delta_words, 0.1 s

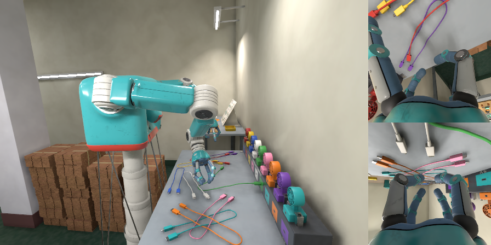R 73 387 710, 16 71 -68, 81 -50 -32, 31, tips 0 -23 122, 22 0 122, 0 22 122, -21 0 122. L 164 346 1186, 0 100 0, -100 0 -9, 26, tips 0 20 111, 96 0 108, 0 -20 111, -96 0 109. Base. Camera 465, -1 19 98, 100 5 0

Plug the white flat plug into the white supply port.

R right 1 down 9 away 3 ccw 2 tipleft 1 open 4t500499500i503500501m500503501r497500501 L right 0 open 1t500500500i500500500m500499500r499500500 B500500500
